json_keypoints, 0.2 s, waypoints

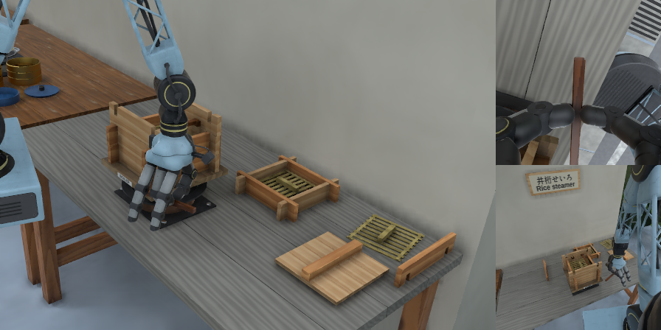R 466 -44 147, -2 -2 -100, -84 -55 3, 5, tips 0 -16 158, 30 104 172, 0 12 160, -30 105 172. Base. Camera 79 -1117 847, 42 78 -46, 89 -44 6
{"arm": {"points": [468.1, -41.0, 267.3, 476.1, -37.2, 147.0, 455.5, -50.8, 147.7], "thumb": [0.0, -16.5, 157.7], "index": [30.3, 103.6, 172.3], "middle": [0.0, 11.5, 159.9], "ring": [-30.3, 104.9, 171.7]}, "base": [0.0, 0.0, 0.000]}

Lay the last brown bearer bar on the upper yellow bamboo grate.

{"arm": {"points": [473.4, -32.0, 367.2, 478.6, -29.5, 247.0, 461.9, -40.5, 247.7], "thumb": [0.0, -12.8, 155.6], "index": [30.3, 94.5, 176.7], "middle": [0.0, 6.5, 157.3], "ring": [-30.3, 97.3, 175.1]}, "base": [-0.2, 0.0, -0.001]}
